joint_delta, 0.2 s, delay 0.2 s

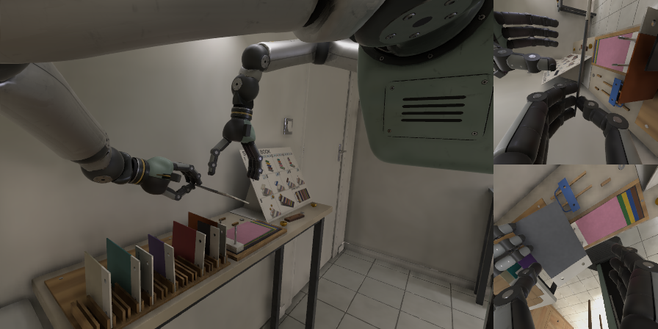R joints 114 17 -112 107 -62 16 -64, 485 -7 1047, 2 12 -99, -42 -90 -12, 108, tips 0 -64 145, 23 62 147, 0 62 147, -23 62 146. L joints 73 52 -98 90 -16 44 55, 564 78 1013, 1 -95 -30, -1 30 -95, 0, tips 0 9 144, 23 -5 145, 0 -6 146, -23 -7 146. Torso joints 799. Base. Camera 28 496 1166, 63 -77 -14, -77 -64 5

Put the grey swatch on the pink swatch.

R501501484495532511332499t500500500i500499500m500500500r500500500 L397466556446601567509500t500480489i500512493m500511495r500511495 B500500500
